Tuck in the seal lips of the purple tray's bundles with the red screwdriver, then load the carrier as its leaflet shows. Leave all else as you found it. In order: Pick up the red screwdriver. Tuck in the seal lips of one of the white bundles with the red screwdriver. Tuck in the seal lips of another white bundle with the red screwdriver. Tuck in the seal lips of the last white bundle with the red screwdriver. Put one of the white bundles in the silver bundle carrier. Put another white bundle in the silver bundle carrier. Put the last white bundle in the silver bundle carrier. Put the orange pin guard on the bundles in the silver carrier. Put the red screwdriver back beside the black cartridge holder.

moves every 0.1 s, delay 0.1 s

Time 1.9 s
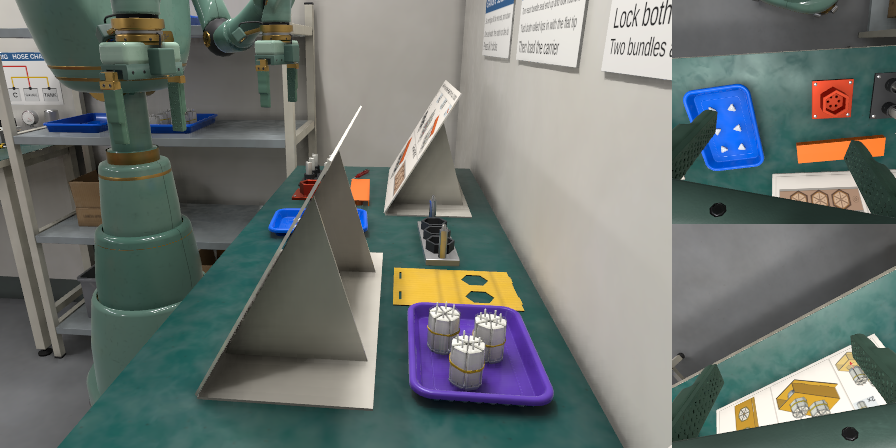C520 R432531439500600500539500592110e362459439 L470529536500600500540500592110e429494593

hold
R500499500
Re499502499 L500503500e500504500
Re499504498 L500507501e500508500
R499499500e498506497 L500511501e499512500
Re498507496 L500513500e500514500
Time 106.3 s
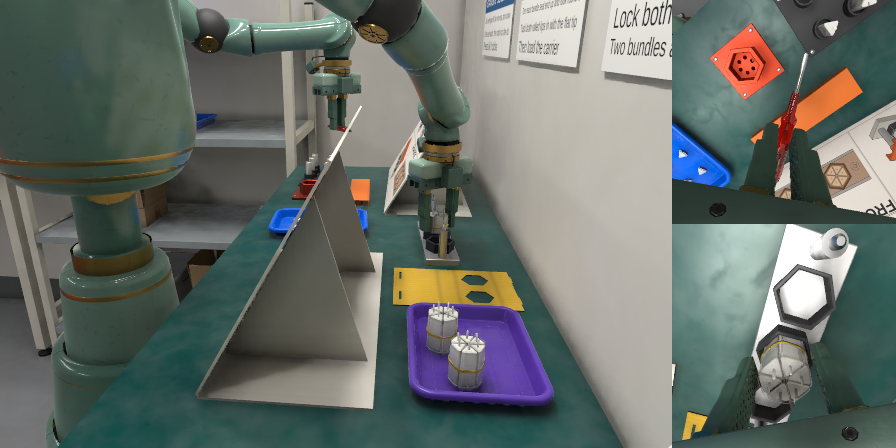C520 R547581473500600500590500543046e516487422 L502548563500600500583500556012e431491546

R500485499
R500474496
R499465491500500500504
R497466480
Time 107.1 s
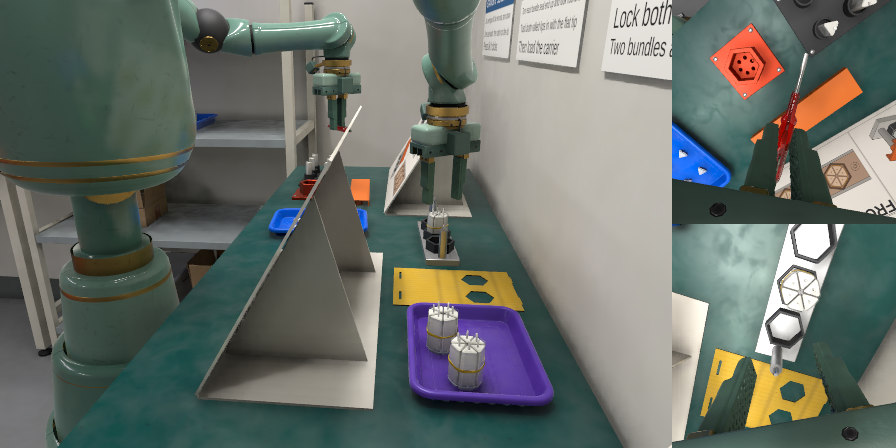C520 R546564457500600500591500542050e524473401 L502548563500600500583500556012e431491546

R493500437
R492501437499501501500
R492500437499501501500
R492500436
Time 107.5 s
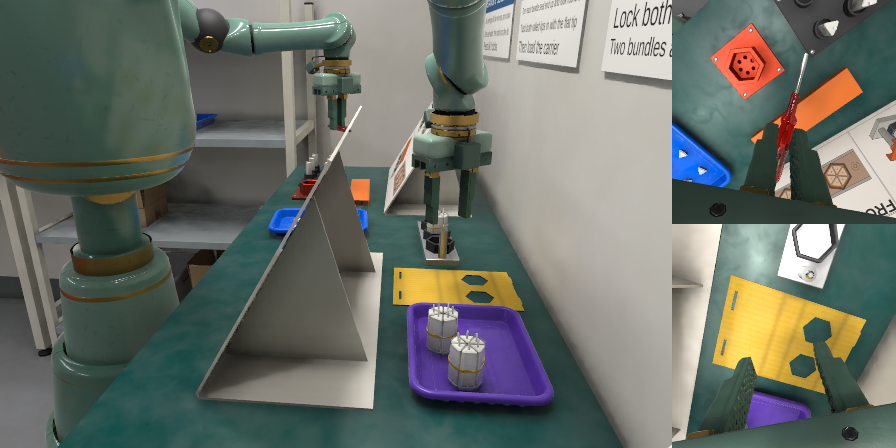C520 R543563431500600500591500541050e521469377 L502548563500600500583500556012e431491546

R492500438500501500500
R492500438500502500500
R493500437
R493500437499501501500
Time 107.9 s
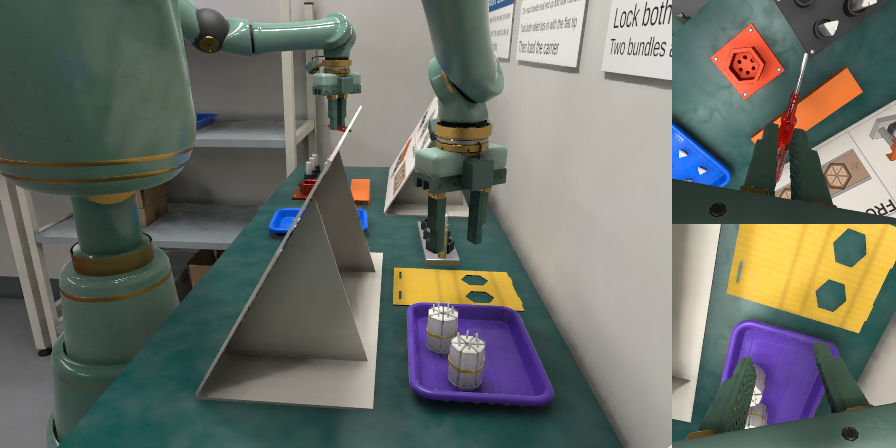C520 R540563404501600501592499539050e511465357 L502548563500600500583500556012e431491546

R493500438
R492501441500501500500
R493503448
R495510461500501500500
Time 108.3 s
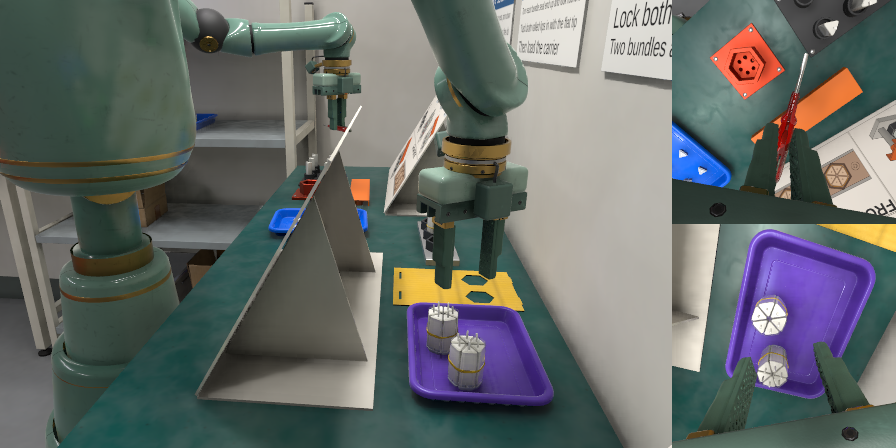C520 R536564379500600500592500538050e500459344 L502548562500600500583500556012e431491546

R497518475
R499519487
R500516495
R500508499
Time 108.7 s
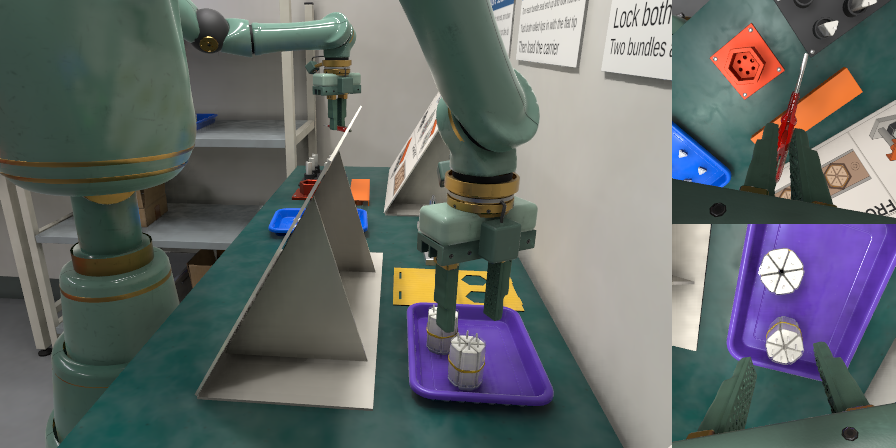C520 R536570369500600500593500538050e498459342 L502548563500600500583500556012e431491546

hold
R499500500
hold
hold
R500505500
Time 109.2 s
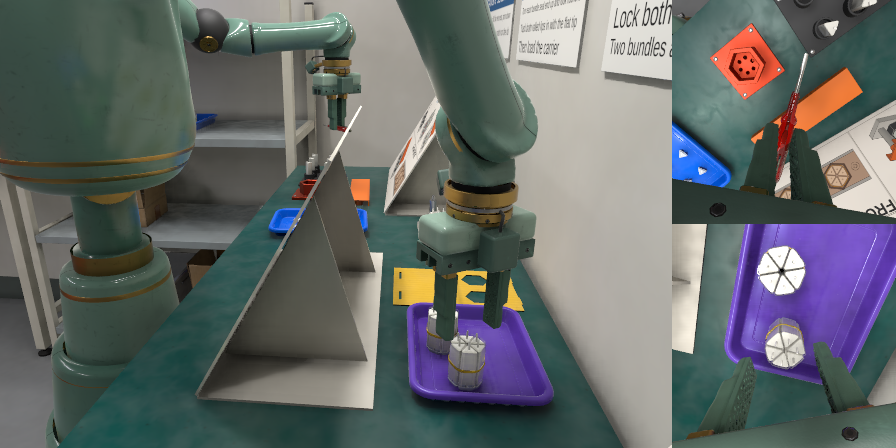C520 R535572369500600500593500538050e499460343 L502548562500600500583500556012e431491546

R500511500
R500518500
R500522500
R500520501500501500500e511510513
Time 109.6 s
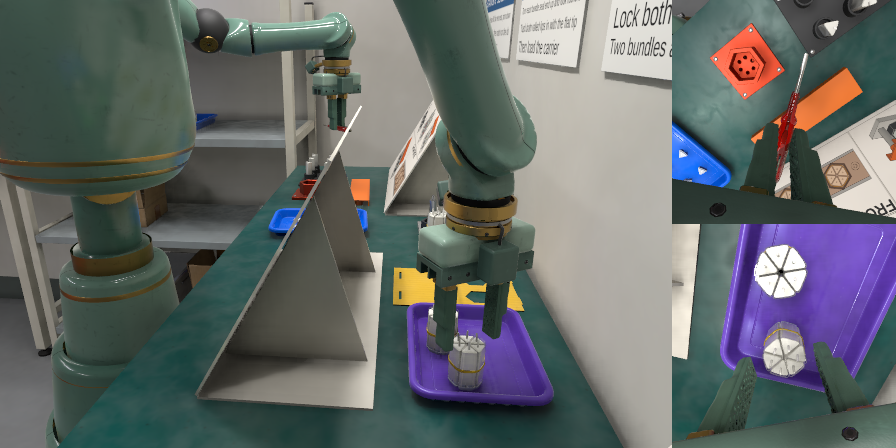C520 R536577369500600500593500538050e501463345 L502548562500600500583500556012e431491546

R499515501
R500507500
R499502499
hold
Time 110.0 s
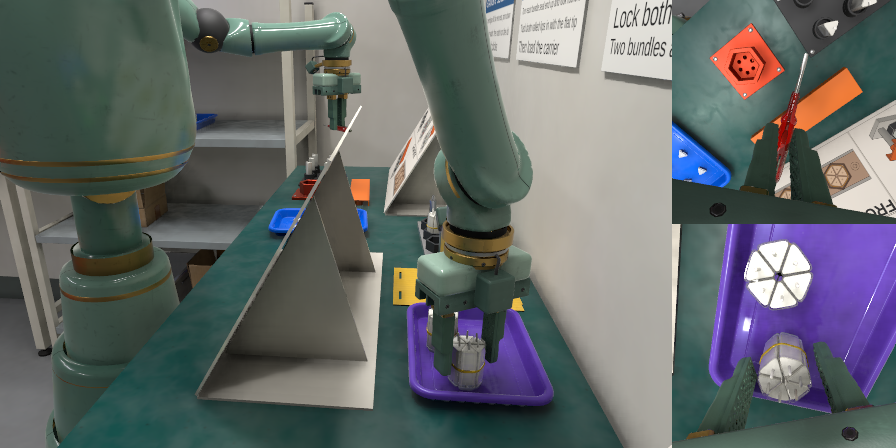C520 R536583369500600500593500537050e504466349 L502548563500600500583500556012e431491546

hold
hold
R500499500500500500460
R500499500500500500460
R500500500500500500463
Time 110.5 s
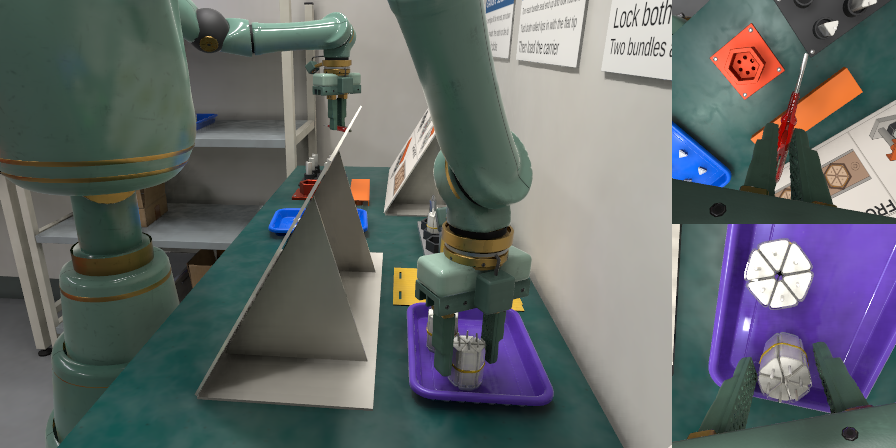C520 R536583369500600500593500537037e504466349 L502548563500600500583500556012e431491546

hold
hold
hold
R499494500
R499486500
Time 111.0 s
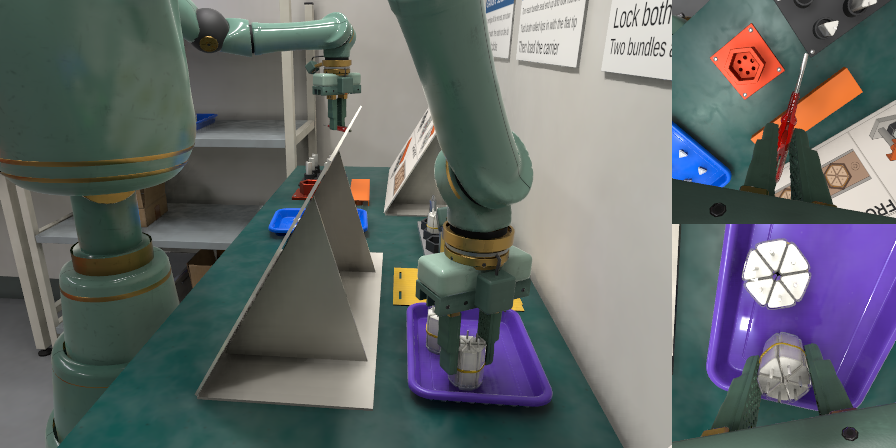C520 R536583369500600500593500537036e504466349 L502548563500600500583500556012e431491546

R500473500
R500462501
R500459508500502500500
R501461517500506501500
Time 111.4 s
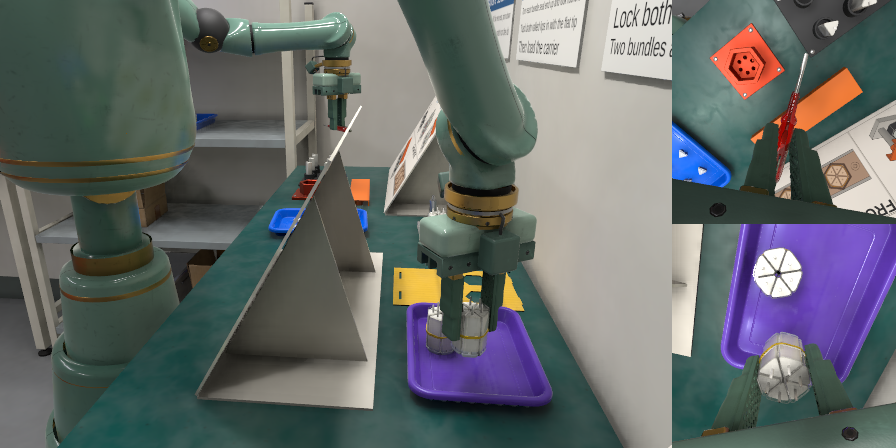C520 R536571370500600500593500537036e500460344 L502548562500600500583500556012e431491546

R504471531500510501500
R505483544500513500500
R507494554500516500500
R507499558500518500500
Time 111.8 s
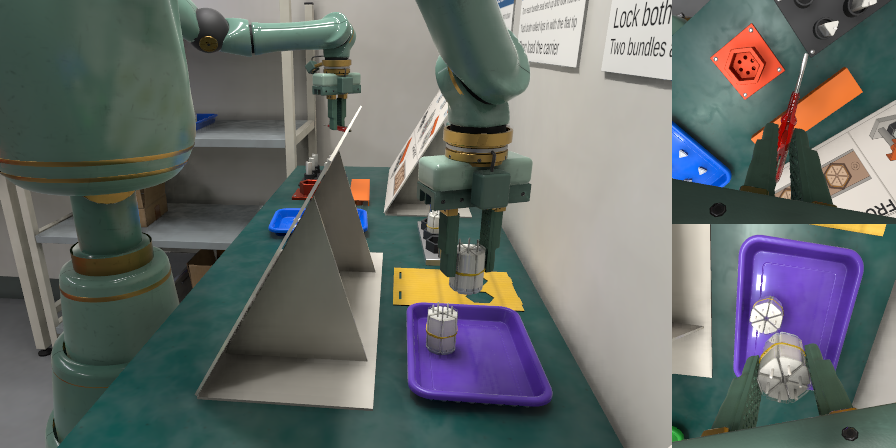C520 R537560385500600500598500521036e499458343 L502548562500600500583500556012e431491546

R507500561500519500500
R507501562500519500500e530511539
R507501562501519500500
R507501562501519500500
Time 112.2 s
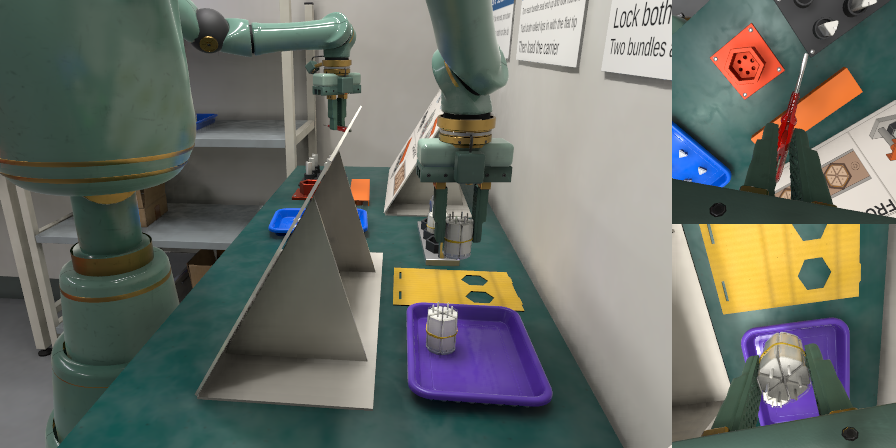C520 R541561410500600500600500494036e511463357 L502548562500600500583500556012e431491546

R506501561500519500500
R507501560500518499500
R507501561501518499500
R506501559501518500500
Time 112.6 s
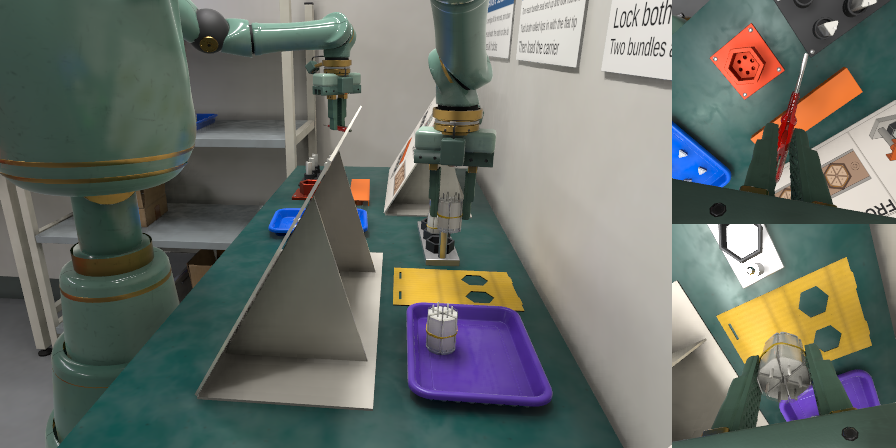C520 R544562436500600500594500467036e520469376 L502548563500600500583500556012e431491546

R505501553500516500500
R504501543500513499500
R503500530500510499500
R502499518501506499500
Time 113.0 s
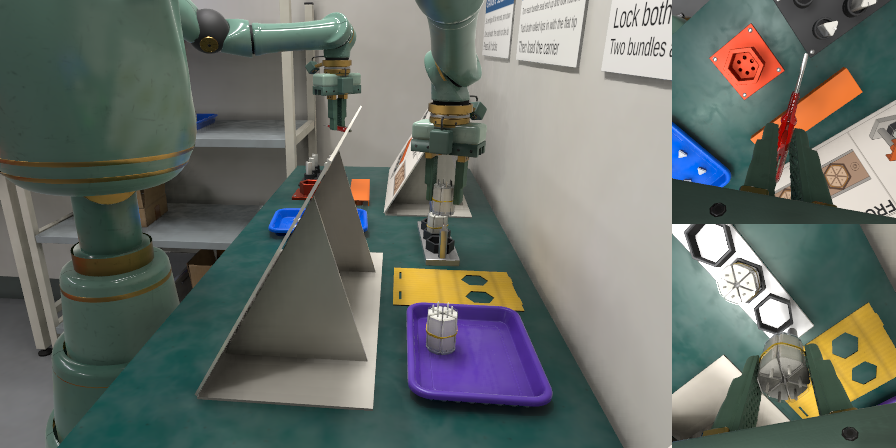C520 R546563457500600500585500447036e523474396 L502548563500600500583500556012e431491546

R501499508
R500500502500501500500
hold
hold
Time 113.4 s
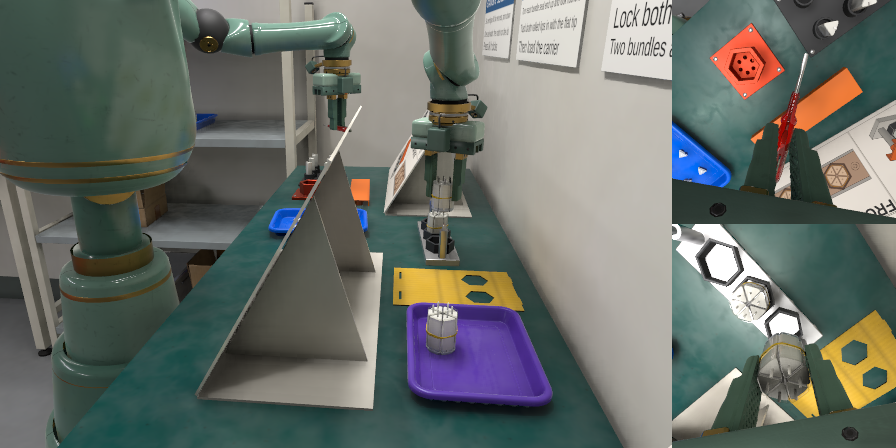C520 R547562461500600500582500443036e523475400 L502548563500600500583500556012e431491546

R500505500
R500513499
R499522499
R499528500
